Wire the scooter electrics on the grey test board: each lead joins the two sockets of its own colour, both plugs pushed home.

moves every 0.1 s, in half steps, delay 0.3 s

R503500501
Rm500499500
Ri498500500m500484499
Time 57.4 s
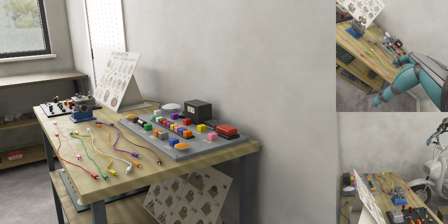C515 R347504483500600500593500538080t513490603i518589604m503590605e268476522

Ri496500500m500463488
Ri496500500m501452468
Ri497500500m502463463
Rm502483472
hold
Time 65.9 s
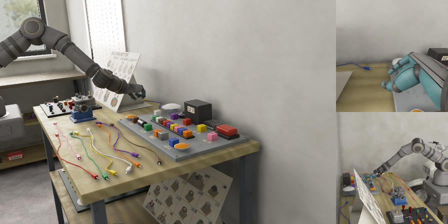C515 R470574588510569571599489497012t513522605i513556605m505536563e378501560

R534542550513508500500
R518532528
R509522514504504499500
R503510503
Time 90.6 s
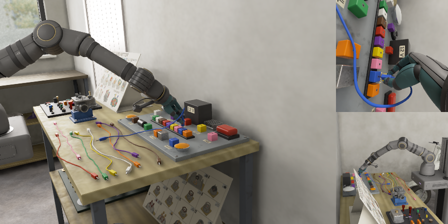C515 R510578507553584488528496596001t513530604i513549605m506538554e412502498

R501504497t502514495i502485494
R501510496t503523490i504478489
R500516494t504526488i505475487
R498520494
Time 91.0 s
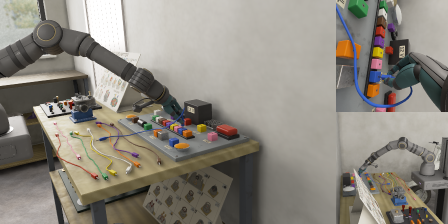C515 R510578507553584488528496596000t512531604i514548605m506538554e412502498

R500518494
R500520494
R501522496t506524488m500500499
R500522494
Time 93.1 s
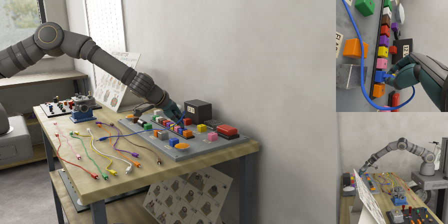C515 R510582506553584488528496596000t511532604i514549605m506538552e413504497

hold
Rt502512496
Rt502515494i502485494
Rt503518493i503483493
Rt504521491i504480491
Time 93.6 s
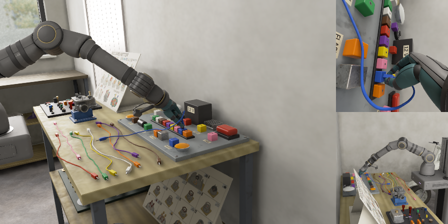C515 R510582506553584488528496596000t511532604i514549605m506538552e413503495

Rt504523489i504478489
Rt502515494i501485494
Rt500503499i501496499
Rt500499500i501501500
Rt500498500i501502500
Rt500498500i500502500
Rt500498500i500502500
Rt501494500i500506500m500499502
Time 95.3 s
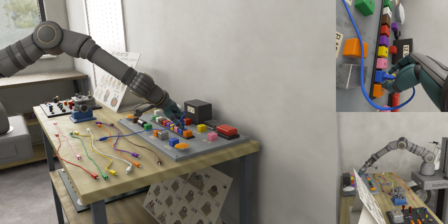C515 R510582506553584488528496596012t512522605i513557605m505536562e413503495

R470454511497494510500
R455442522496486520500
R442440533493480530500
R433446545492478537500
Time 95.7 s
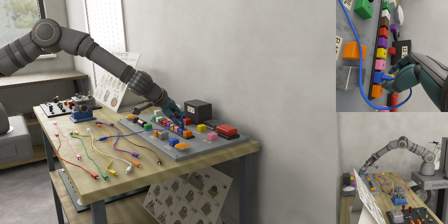C515 R508578507551585488527497596012t512522605i513557605m505536562e411498496

R433458551492478539500
R439468551493480534500
R449478543495482529500
R462486532496488520500
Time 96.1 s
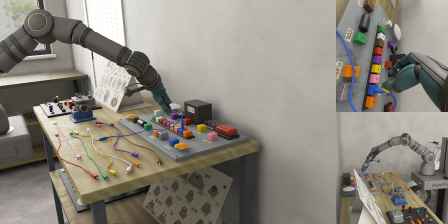C515 R496568514536593490515505599012t513522605i513557605m505536562e405493500

R478492521498492513500
R489494510
R497498503499498503500
hold
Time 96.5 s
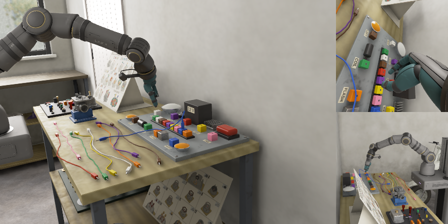C515 R487564521521597490504510599012t513522605i513557605m505536562e404492502

hold
hold
hold
B500498500
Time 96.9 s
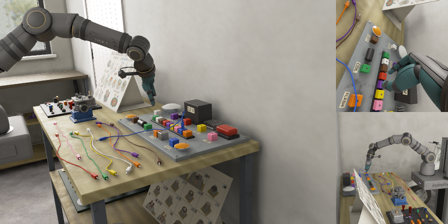C515 R486564522520597489502511599012t513522605i513557605m505536562e404492502

B500490500
B499476500
B499461500
B499450500
B499443500
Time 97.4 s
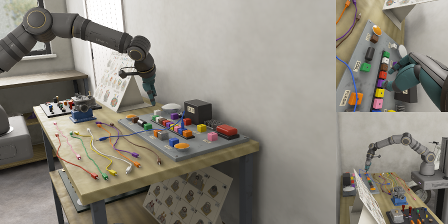C515 R487564519520597489502511599012t513522605i513557605m505536562e406492498

B498441500
B498443500
B499450500
B499462500
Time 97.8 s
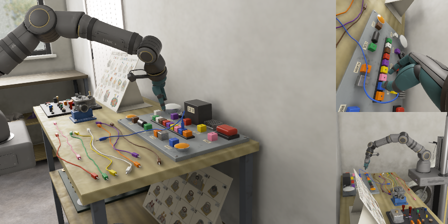C515 R498564497520597489502510599012t513522605i513557605m505536562e417492478

B499476501
hold
hold
R498500505 B500500500
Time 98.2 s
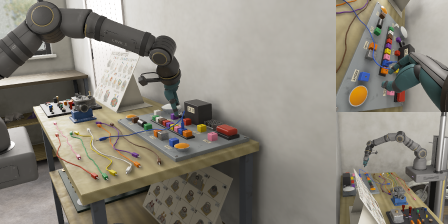C515 R506564482520597490502510599012t513522605i513557605m505536562e424492462

R493500505499498503500
R486502507498496507500
R470504523498492513500
R454506537496486520500
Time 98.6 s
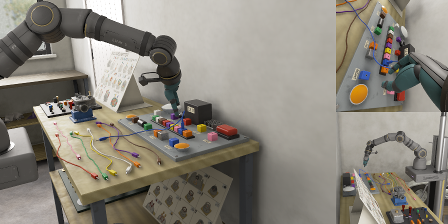C515 R506564482520597489502511599012t513522605i513557605m505536562e424492462

R440508546495482529500
R429510552493478534500
R423512559492478537500
R421514559492476539500
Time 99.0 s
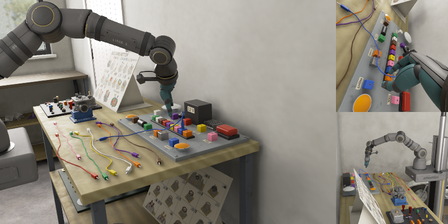C515 R497565488509599488492513599012t513522605i513557605m505536562e424493464

R421514559492476539500
R421516559492476539500
R421518559494476538500e503536533
R421524559494476538500e504544537
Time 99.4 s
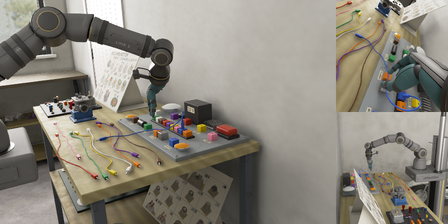C515 R482568499487598482474514596012t513522605i513557605m505536562e424497469

R422528557494476536500
R422532557492478537500
R424538554492478539500
R428544548494478536500
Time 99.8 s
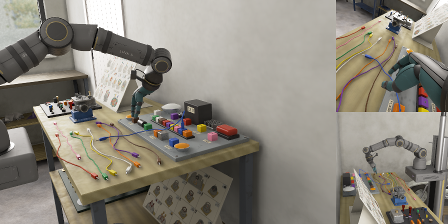C515 R466572510468591474456510589012t513522605i513557605m505536562e425504476

R442548533494480532500
R458548519495486523500
R475538509498492513500
R488524502
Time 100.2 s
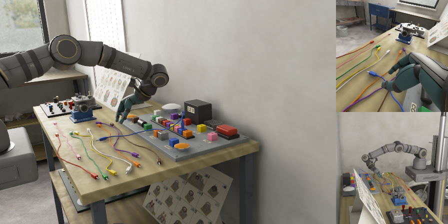C515 R452580518452580463442503582012t513522605i513557605m505536562e427517481

hold
hold
hold
R494502494500502500500
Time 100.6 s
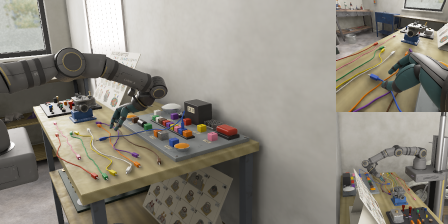C515 R448585519449577461439500580012t513522605i513557605m505536562e427523482

R482508489500504500500
R466516480500506500500
R456522477500508500500
R463528479
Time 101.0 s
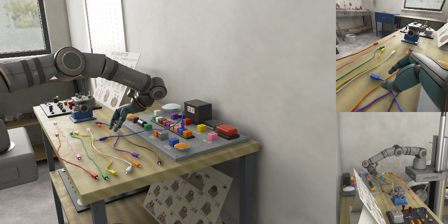C515 R447586519448577462440500580012t513522605i513557605m505536562e427520482

R476528487500504500500
R489522493e496502506
R497512497e494504506
hold
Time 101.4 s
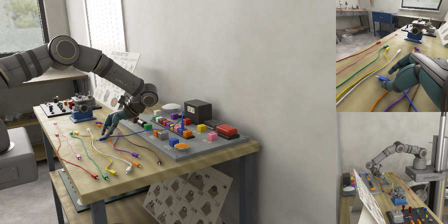C515 R440591515447577464444500583012t513522605i513557605m505536562e424514483

hold
Ri499500500
Rt498504500i499497500
Rt499506500i500495500
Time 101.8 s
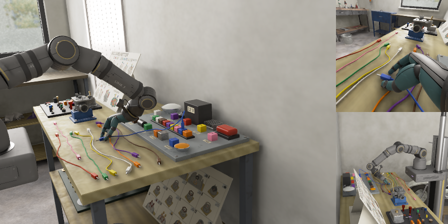C515 R440592515447577464444500583011t514522605i513557605m505536562e423514484

hold
Rt499507500i500494500
Rt499506500i500494500
Rt498506500i500494500
R501504497t499507499i501493499
Rt499505498i501495498
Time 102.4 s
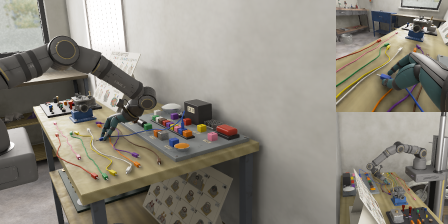C515 R440592515447577464444500583004t514528605i513552606m505536562e423514484

Rt499510496i501490496m500500499
Rt500514494i502486494m500500497
Rt500515494i502485494
hold
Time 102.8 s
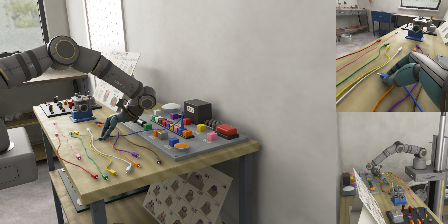C515 R440592515447577464444500583000t514531605i514550606m505536562e423514484

Ri502486495m500500497
hold
hold
R501496497m500500497
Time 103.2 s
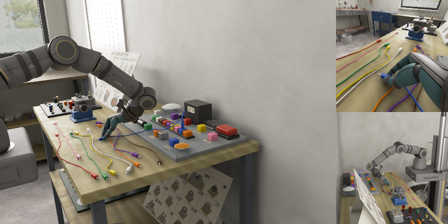C515 R440592515447577464444500583000t514531605i513549605m505537558e423514484

R501488497500502500500
R503466497499504496500
R505442496499508490500t500510497i502489497m500500498
R509424495497514478500t499506498i501493498
R512412492496520470500t500507498i502492497m500501499
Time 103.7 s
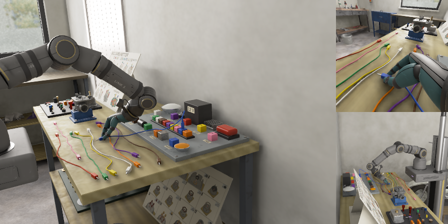C515 R440591515447577464445500583000t514532604i513549606m505537555e423512483

R517408488496522465500t501509497i502490496
R520408485496524463500t501511496i502489496m500501499
R526412483496524463500t501512496i501488496
R529414481496524463500t502514495i502487495e438432467
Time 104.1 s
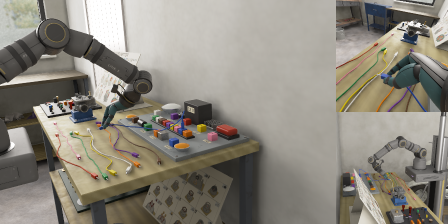C515 R442577514455583468454510588000t513531605i514549606m505537554e415494479

R535416479496524463500t502515495i502485495
R539418478496524463500
R544424474496524463500
R550430472494524464500t502514495i502485494
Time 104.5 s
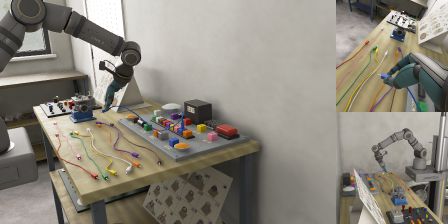C515 R447561511472592471472521594000t513531604i514549606m505538553e403481472

R555434470494524464500t502512496i502487495
R558440467496524463500t501508498i501491497
R563450463495524461500t501507498i501493498
R569460461495524461500m500500501
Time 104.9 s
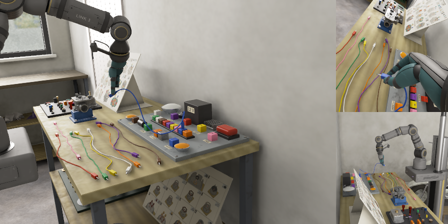C515 R456547506490595472493528596000t513532605i513549606m505538553e396474465

R573472462495524461500t501508497i501492497
R577484459496524463500i501492497
R577500459496524463500t501509497i501491497
R577514459495524461500t501510497i502490497
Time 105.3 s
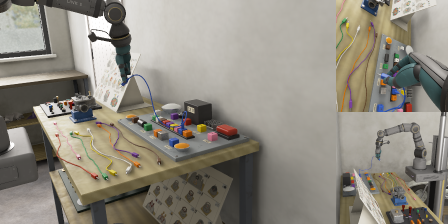C515 R469538500509595469516529594000t514531605i513549606m505538553e392471460

R573530462493524462500t501511496i502489496
R568544464493524462500t501513496i502487495m500500499
R561558468495524461500t501514495i502486494e507516538
R554568473495522461500t502514495i503485495
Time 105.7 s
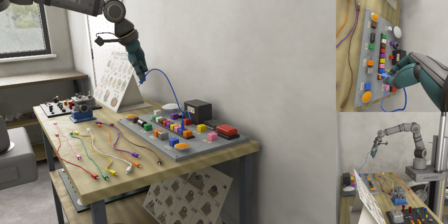C515 R484538492526590464537525589000t514531605i513549606m505538554e393471461

R543578479495524461500
R536586481496524463500i502486495
R527592486496524463500
R519592489496522463500
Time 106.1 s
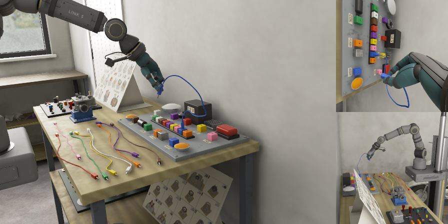C515 R496548486540580456556517581000t514531605i514549606m505538553e395475469

R512586492496518472500
R507574495498512482500
R503554497t501513496i502488496
R501534497499502496500t500508497i501492497
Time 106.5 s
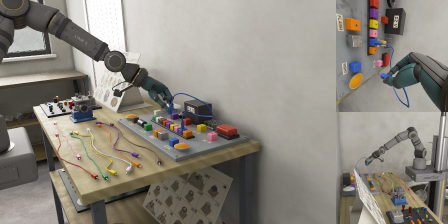C515 R501565484550568447570504571000t514531605i513549606m505538553e397487485

R499516498t500507498i501493498m500500501
hold
hold
Rm500500501
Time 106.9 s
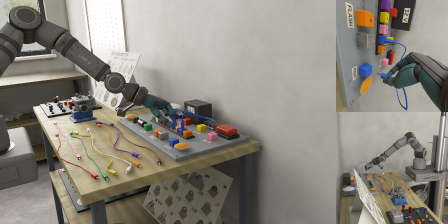C515 R502574483552565445573500569000t514531605i513549606m505538553e398493489

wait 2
R500502500
R498506501497500499500
R496512501494500496500
R494514502494498494500
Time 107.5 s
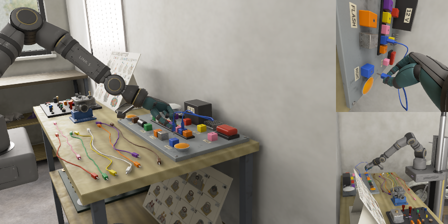C515 R502574483552565445573500569000t514531605i513549606m505538554e398493489

R496512501494500496500
R500510500497500497500
R504506499
R505506496
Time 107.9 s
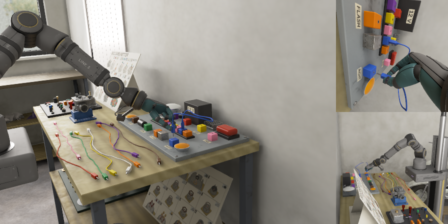C515 R501576483554562443572500569000t514531605i513549606m505538554e397496493

R505506496
R506506498
R504508499
R500508500
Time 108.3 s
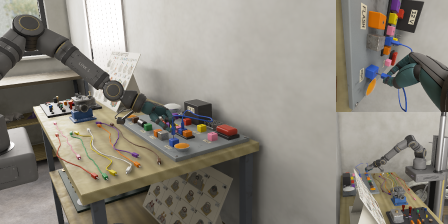C515 R501578483555560442573500569000t514531605i513549606m505538554e397498493

hold
Rt502508498i502491497
Rt502510497i502490496
Rt502511496i502489495m500500499
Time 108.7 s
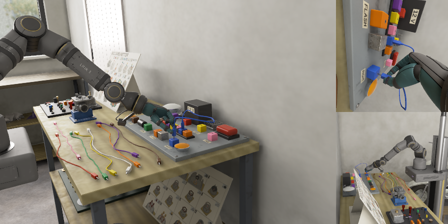C515 R502579483555560442573500569000t513531605i513549606m505538554e398499494

Rt502513495i502487495
R501502497507500508500t503521491i503480491
R502500495516500516500t504528486i505473486
R504498492522500522500
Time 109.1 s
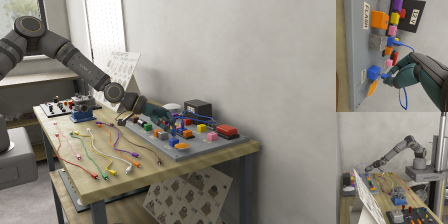C515 R502579483555560442573500569000t513531605i514549605m505538554e398499494

R504498492526500525500i504472485
R502496495526500525500
R502496495528500524500t505526487
R503500497521500518500
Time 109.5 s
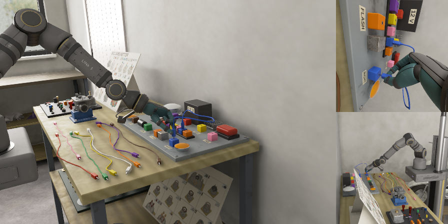C515 R502579483548571449573500569000t513533604i514549605m505538553e404490484

R501506497
R497514499t504524489i505475488m500500499
R497518499t504526487i506473486
R499520496
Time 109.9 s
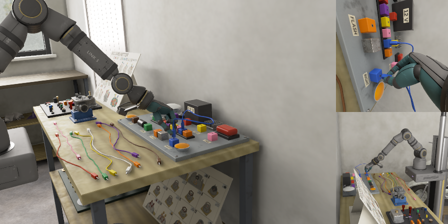C515 R502579482538584460573500569000t514532604i513549605m505538553e411485471

R499520496
R499520496t505526487
R496520495
R496522495
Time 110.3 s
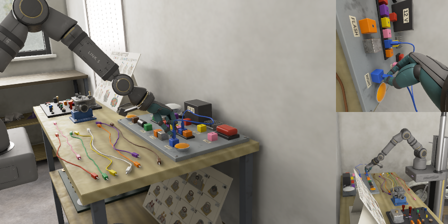C515 R502581482538584461573500569000t513533604i513549605m505538552e412485471

R498524494
R500524494
R497522492
R499516496
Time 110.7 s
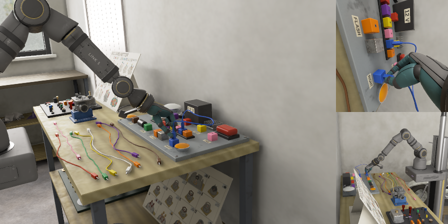C515 R501582483538584461573499569000t512533604i513550606m505538552e412486471

R502510499
R503504501t505526487
R503498501
R502496499
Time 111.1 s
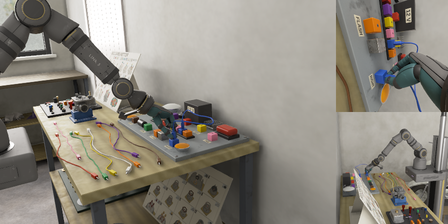C515 R501583483538584461573499569000t511533604i513550606m505538552e413486472

hold
Rt503523490i504476489
Rt502515494i503484493
Rt501513495i502486495
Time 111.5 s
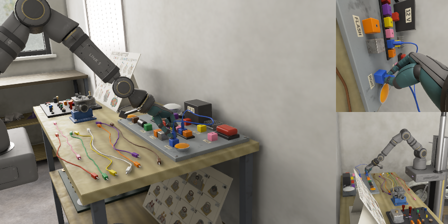C515 R501582483537584461573500569000t512533604i513549606m505538552e412486472

Rt501509497i501491497
Rt500502499i500498499
Rt500500499i501500500
R502500499t500499500i500501500
Rt500499500i500501500
Rt500498500i500502500
Rt500493500i499506500m500500502
Rt501491500m500499506
Rt501493500m500499504
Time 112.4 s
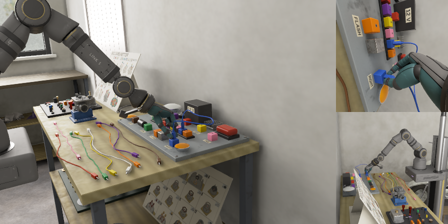C515 R502582483537584461573500569002t512529604i513552606m505538552e412486472

Rt501497500i500501499m500499506
Rm500500504
Rm500500504
hold
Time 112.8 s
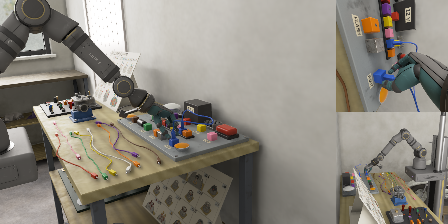C515 R502582483537584461573500569012t513522604i513557606m505536557e412486472

Rm500500502
R500498500
R499494503
R495488504498498501500
R490476508495494504500
R487470511490490508500
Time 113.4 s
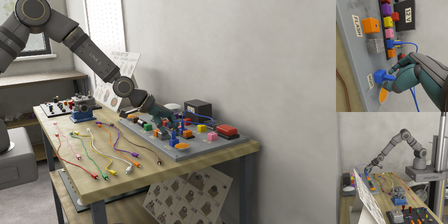C515 R502582483537584461573500569012t513522604i513557605m505536562e412486472

R488468513483482512500
R489474510478476516500
R490478508475472519500
R489480506473470520500
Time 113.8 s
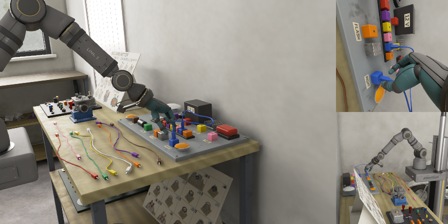C515 R499577485536583458568507573012t513522604i513557605m505536562e408483472

R489480504473470520500
R489480504473468520500
R486482503475470519500
R487484505474470517500
